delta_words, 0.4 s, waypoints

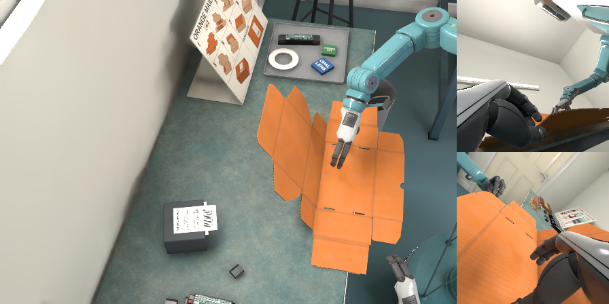R 272 1278 920, -12 98 -17, -42 -21 -88, 77, tips 15 1 125, 21 92 126, 4 93 126. L 373 1329 603, -19 20 96, 22 96 -16, 8, tips 15 -35 125, 21 -59 125, 4 -59 125. Base. Camera 2114, -4 80 59, 100 5 0

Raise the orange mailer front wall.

R left 3 down 28 near 3 tipaway 12 ccw 12 tipleft 3 open 1t500500500i500500500m500499500 L right 18 down 37 away 72 tipaway 5 cw 4 tipleft 13 open 1t500500500i500500500m500500500 B500500500
